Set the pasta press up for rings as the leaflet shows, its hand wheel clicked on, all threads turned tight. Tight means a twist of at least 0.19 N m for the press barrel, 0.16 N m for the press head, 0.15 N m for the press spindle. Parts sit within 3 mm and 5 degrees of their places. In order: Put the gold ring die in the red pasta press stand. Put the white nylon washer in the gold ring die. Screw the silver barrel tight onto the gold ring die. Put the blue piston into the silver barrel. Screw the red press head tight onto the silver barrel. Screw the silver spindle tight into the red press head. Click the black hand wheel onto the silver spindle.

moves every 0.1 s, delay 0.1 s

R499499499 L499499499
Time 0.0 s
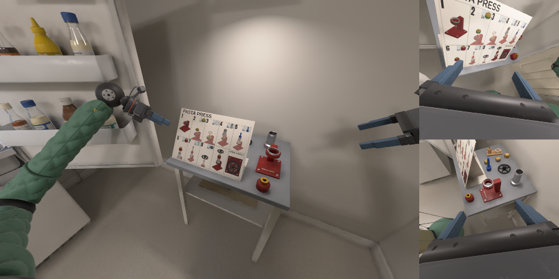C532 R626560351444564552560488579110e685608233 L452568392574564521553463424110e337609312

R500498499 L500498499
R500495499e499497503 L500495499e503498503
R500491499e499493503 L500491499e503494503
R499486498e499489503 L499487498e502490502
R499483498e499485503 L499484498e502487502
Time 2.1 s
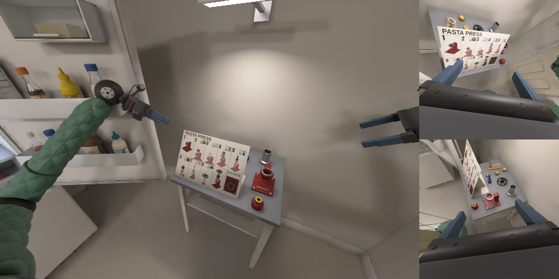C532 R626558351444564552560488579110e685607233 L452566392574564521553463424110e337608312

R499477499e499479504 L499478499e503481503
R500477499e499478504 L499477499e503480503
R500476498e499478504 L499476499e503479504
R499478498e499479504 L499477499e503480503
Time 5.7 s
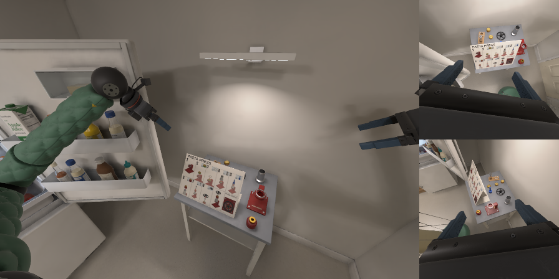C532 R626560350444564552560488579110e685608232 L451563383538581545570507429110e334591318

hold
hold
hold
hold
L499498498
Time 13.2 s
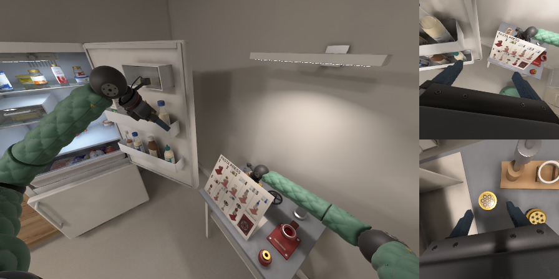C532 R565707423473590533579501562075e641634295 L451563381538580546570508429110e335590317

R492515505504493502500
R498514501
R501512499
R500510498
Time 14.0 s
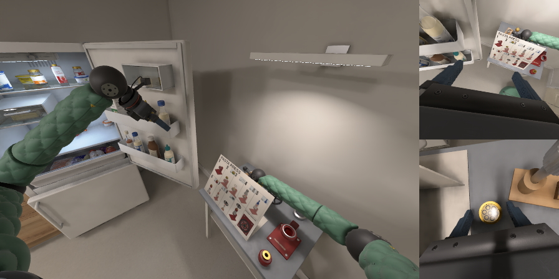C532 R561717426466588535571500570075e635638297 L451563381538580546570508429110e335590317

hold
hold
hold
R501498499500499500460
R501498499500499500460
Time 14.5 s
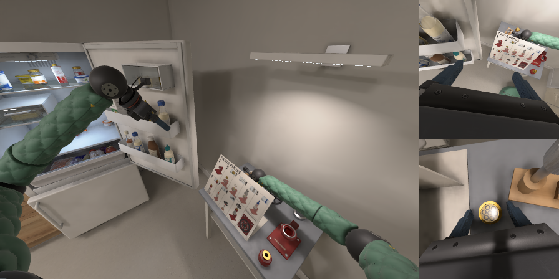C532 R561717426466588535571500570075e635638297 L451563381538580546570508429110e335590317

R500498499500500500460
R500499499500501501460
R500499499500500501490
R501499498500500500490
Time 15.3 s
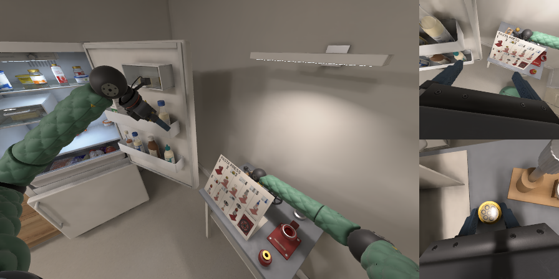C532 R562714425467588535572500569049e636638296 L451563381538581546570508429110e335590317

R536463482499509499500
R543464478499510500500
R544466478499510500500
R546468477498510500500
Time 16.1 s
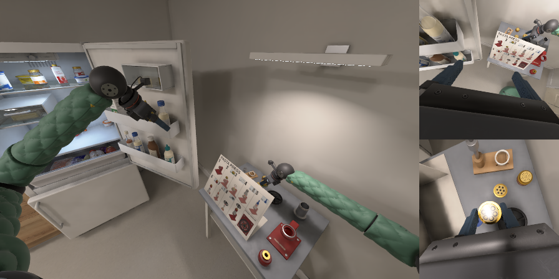C532 R595687409479590540589500546049e662625276 L450563381538580546570508429110e334590317

R539472463500511500500
R532477456500510500500
R524480451500510500500
R514486446500511500500
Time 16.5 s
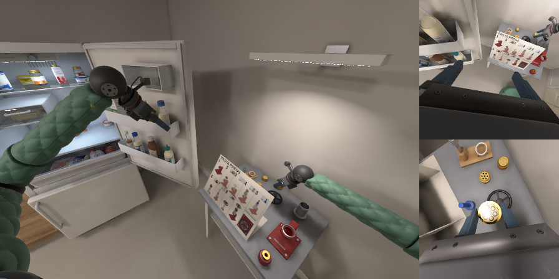C532 R611676391487590543595500530049e677615255 L450563381538580546570508429110e334590317

R504491445500511500500
R495497444500510500500e513490467
R489501444501510500500e510492469
R485504445501510500500e506496473
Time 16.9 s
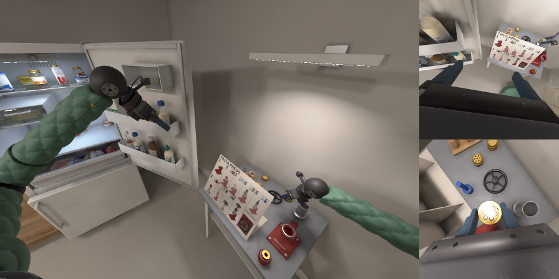C532 R611674371493589545599500517049e683610243 L450562382538580546570508429110e334590318

R483506444501511500500e504499473
R482507445501511500500e503501475
R483508449502510501500e501502478
R487508459501508501500
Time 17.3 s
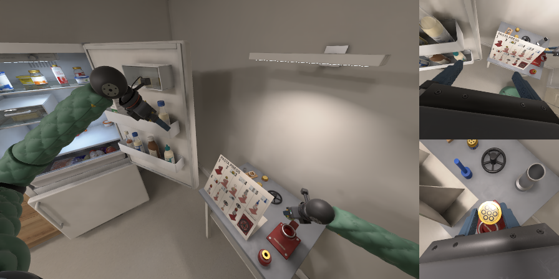C532 R604677349500588547600500501049e685608230 L450563382538580546570508429110e334591318

R491507471501505500500
R494506483500503500500
R498505492500502500500
R499502497
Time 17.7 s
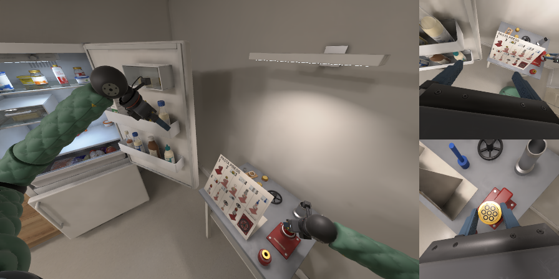C532 R600680339503588548600500494049e686608224 L451562382538580546570508429110e335591319

hold
hold
hold
R499506499
R498513499
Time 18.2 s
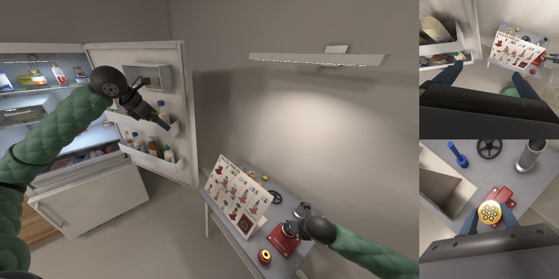C532 R600681338503588548600500493049e685609223 L450562382538580546570508429110e335591318

R499513499
R500508499
R500506499
R500505499
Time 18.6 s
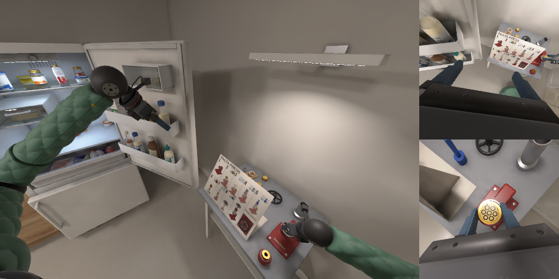C532 R600686338503588548600500493049e684612223 L450562382538581546570508429110e335591318

hold
hold
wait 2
R500500499500500500517
hold
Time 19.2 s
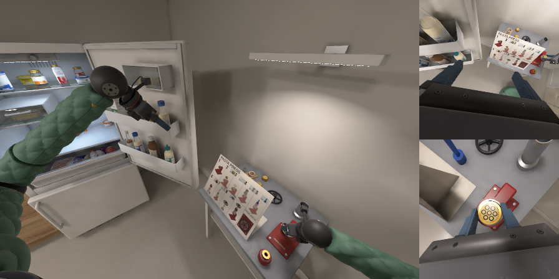C532 R600688338503588548600500493049e684612223 L451563382538580546570508429110e335591318

hold
hold
R500491499
R500477499
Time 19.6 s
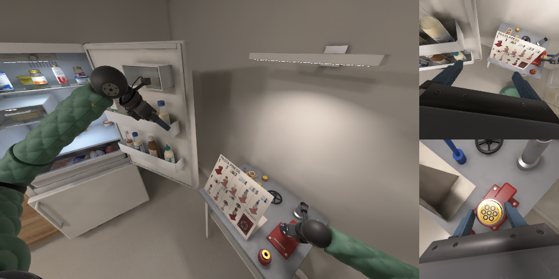C532 R600688338503588548600500493066e684613223 L451563382538580546570508429110e335591318

R503473511500499500500
R507482532500498500500e499500523
R511493549500497501500
R513500556501496500500
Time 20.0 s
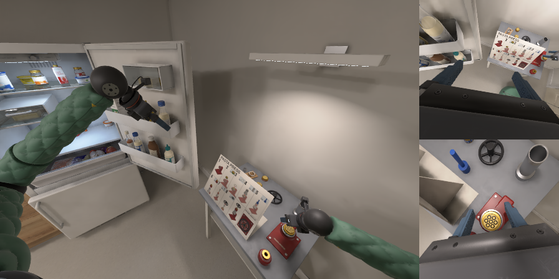C532 R602680348502588548600500495066e685610228 L451562382538580546570508429110e335591319

R513506556501496500500
R512508553500496500500
R511508554501496500500
R509508554501497500500e483515540
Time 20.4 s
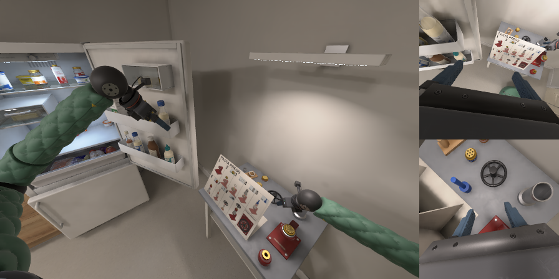C532 R608683373499588548600500502066e679618243 L450563382538581546570508429110e335591318

R505509555501497500500
R502509557501497500500
R498510555501496500500
R494509556501496500500
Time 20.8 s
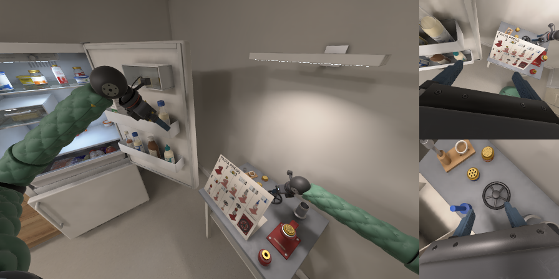C532 R609687394497587549600501506066e673622255 L450563382538581546570508429110e335591318

R490509554501497500500
R487509554501497499500e467511551
R484509552501496499500
R480508551501496500500
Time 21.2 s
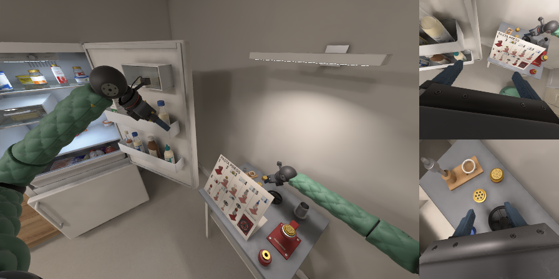C532 R604692420494587549599500512066e659628278 L450563382538581546570508429110e335590317

R478509550501497500500
R477510551501497500500
R478511548501497500500
R478512546501497500500
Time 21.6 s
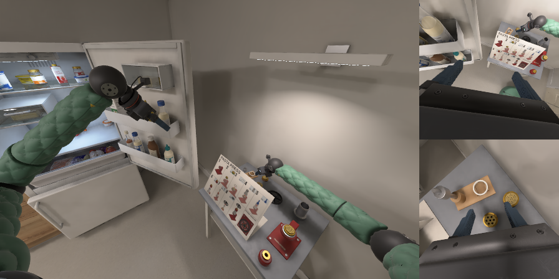C532 R596696439491587549599501517066e647630292 L450563381538581546570508429110e335590317

R482513538501497500500
R486511528
R494509514501499499500
R497504505
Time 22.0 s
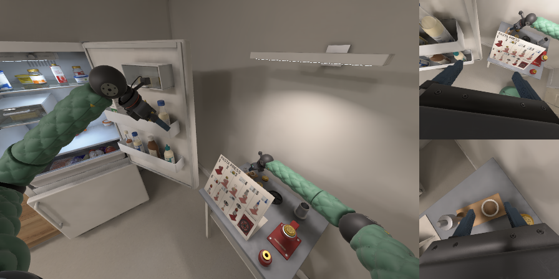C532 R589702454489586549598501520066e632630306 L451563381538581546570508429110e335590316

R500502500
R500500499
hold
hold
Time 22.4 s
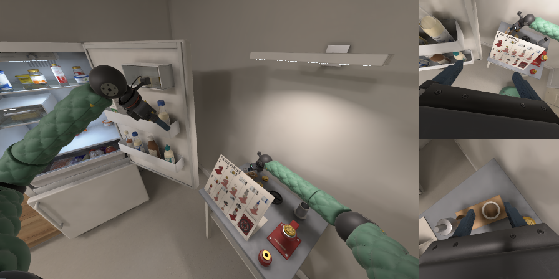C532 R589703455490586550598500521066e630631308 L451562381538580546570508429110e335590317

R500511498
R501522497
R501524497
R501516498
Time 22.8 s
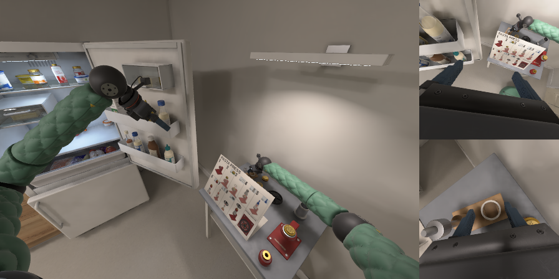C532 R589709455490586549598500521066e628632308 L451563381538580546570508429110e335590317

R500512498
R500509498
R501504498
hold
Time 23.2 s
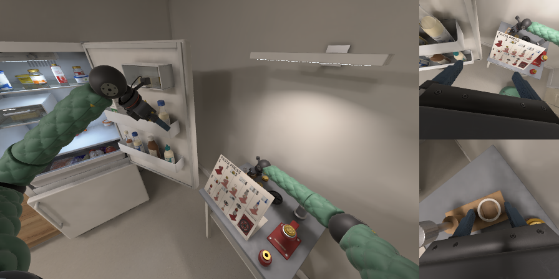C532 R589715455490586549598500520066e626634308 L451563381538580546570508429110e335590317

hold
hold
R500498499500500501481
hold
hold
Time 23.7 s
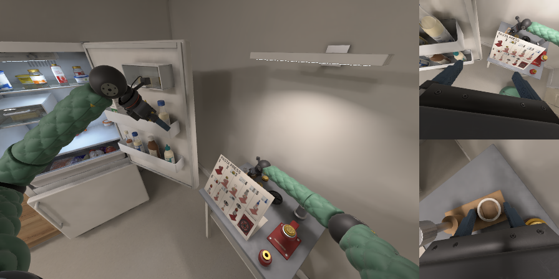C532 R589715455489586549598500521051e625634308 L451563381538580546570508429110e335590317

hold
R502491496
R504479492
R509470481
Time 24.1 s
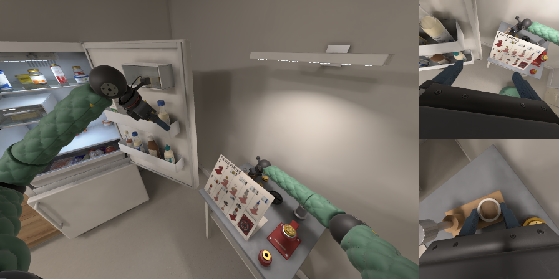C532 R589713454489586549598501520049e626634307 L451563381538580546570508429110e335590317

R516470465
R522474453
R524476448
R524479447
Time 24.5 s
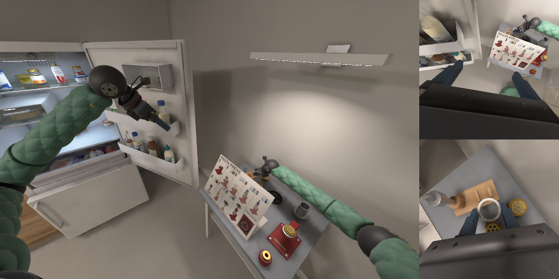C532 R596701439490586550598500520049e642632296 L451562381538580546570508429110e335590317

R523480448
R522482447
R520482446
R518482444
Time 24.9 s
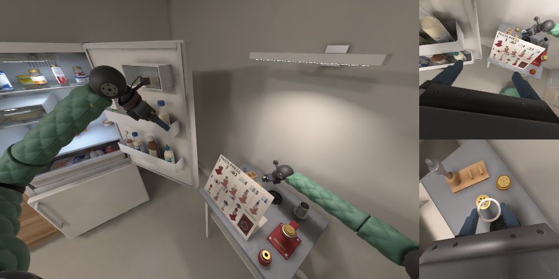C532 R604694418489586550598500520049e658629278 L450563381538580546570508429110e334590317

R514481443e530483460
R510481443
R507481442
R503481441
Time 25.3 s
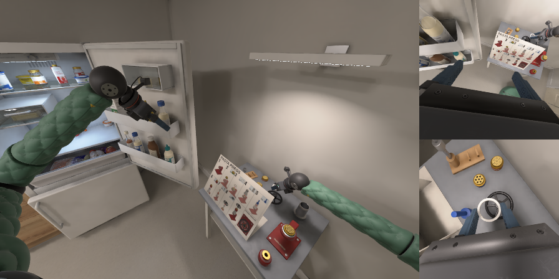C532 R609686396489586550598500520049e672622259 L450563382538580546570508429110e334590317

R499482442
R495482442
R492482442e517477468
R490483443
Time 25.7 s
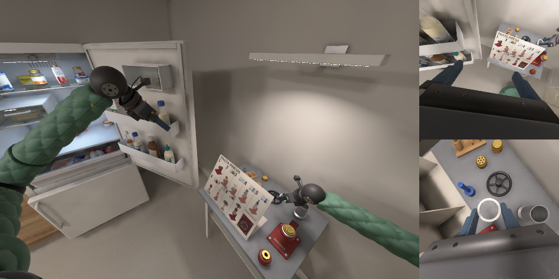C532 R608678370489586550598500520049e683611238 L450563382538580546570508429110e334591318

R488484442500501500500
R487489444
R487496443
R490504451
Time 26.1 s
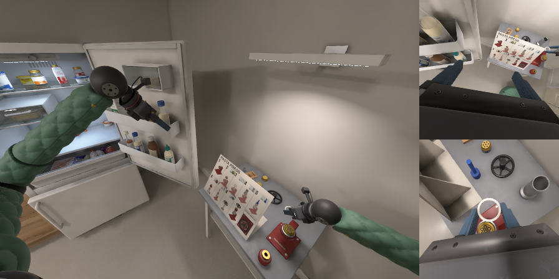C532 R603673349490586550598500519049e687603228 L450563382538580546570508429110e334591318

R493513467
R496516482
R498513492
R499506497
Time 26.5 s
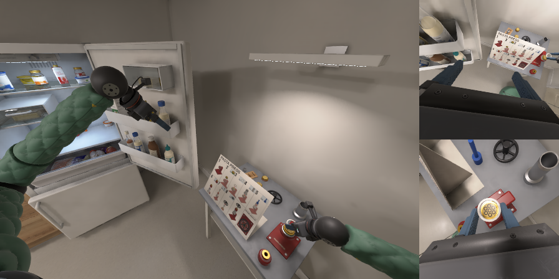C532 R600679337490586550598500519049e689601219 L451563383538580546570508429110e335591319

R500502498
R500500498
hold
hold
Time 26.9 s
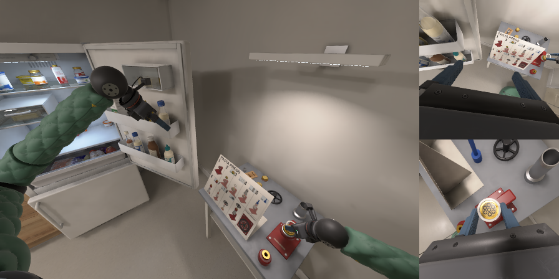C532 R600680337490586550598500520049e689601219 L450563382538581546570508429110e335591318

hold
hold
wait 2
R499499500
hold
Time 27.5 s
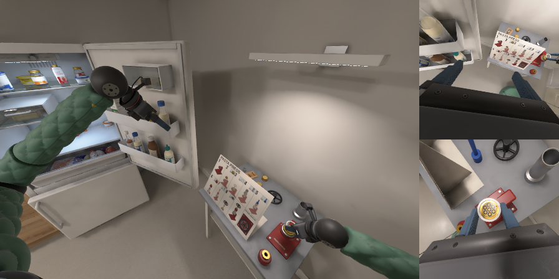C532 R600680337490586550598500519049e689601219 L451563382538581546570508429110e335591318

hold
hold
R499507500e498505507
R498514500
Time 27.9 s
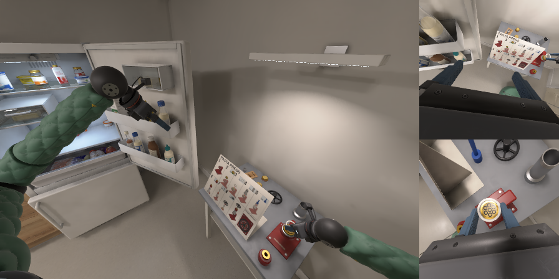C532 R600680337490586550598500519049e688601219 L451563382538580546570508429110e335591318

R498514500
R499509499
R500506499
R500505499
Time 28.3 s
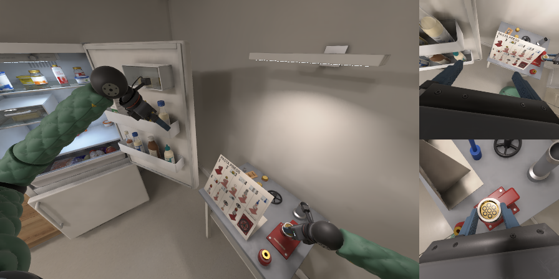C532 R600686337490586550598500519049e688604220 L451563382538581546570508429110e335591318

R500503499
R500502499500500500497
hold
R500502499499500500500
hold
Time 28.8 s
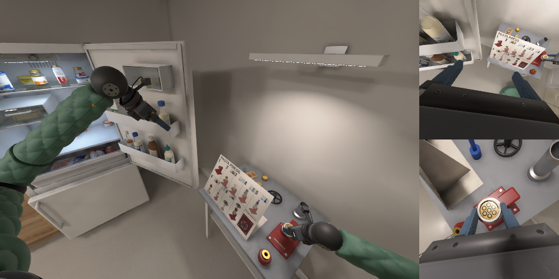C532 R600686338490586550598500520049e688604221 L451563383538580546570508429110e335591319

hold
hold
R500502499500500500527
hold
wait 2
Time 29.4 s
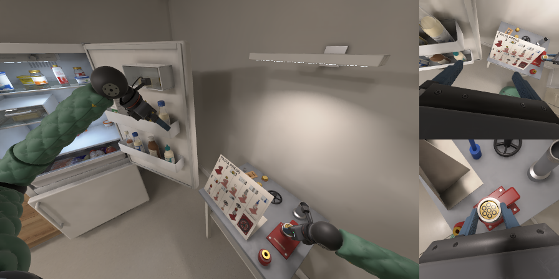C532 R600686338490586550598500520050e687604221 L451563383538580546570508429110e335591319

hold
hold
R499491498
R500479498500499500500
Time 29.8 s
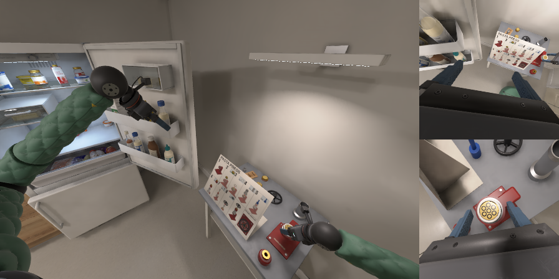C532 R600687337490586550598500520076e687605220 L450563382538581546570508429110e335591318

R506473504498496497500
R515476513495491494500
R523483521493488492500
R529490525492486492500
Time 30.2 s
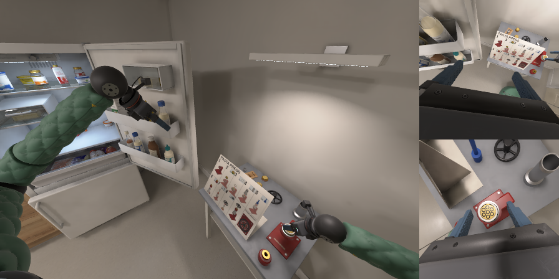C532 R602679340490588546597497526076e689600223 L451563382538580546570508429110e335591319

R531496525491486492500
R532497526491485492500
R530497525492485493500
R531498526492485493500
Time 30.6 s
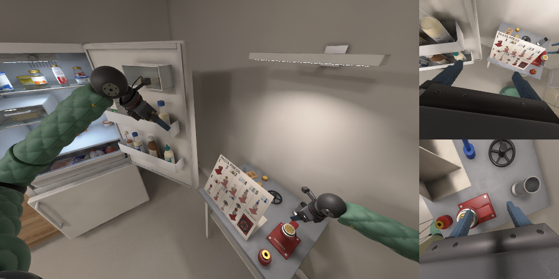C532 R615676350493594533588491546076e689598230 L450563382538581546570508429110e335591318

R531498526492485494500
R530498526492485494500
R531500525491485494500e493504532
R530503525491485495500
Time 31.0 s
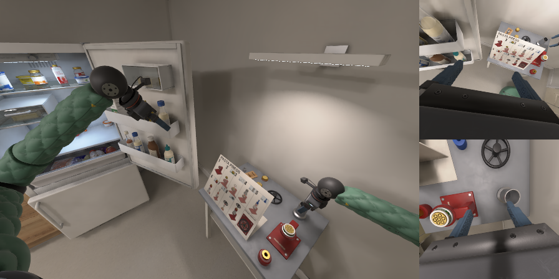C532 R628676361495598520575490565076e688599239 L450563382538581546570508429110e334591318

R528509523492485496500
R523519519492485496500
R516523512493487497500
R508521505494490498500
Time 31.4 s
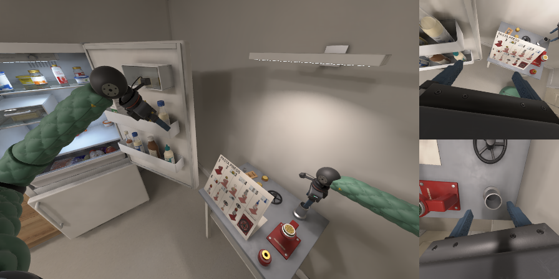C532 R640681371498600507559496581076e684601250 L450563382538581546570508429110e334591317

R503514500496494499500
R500507499498497499500
R500502499
R499500499
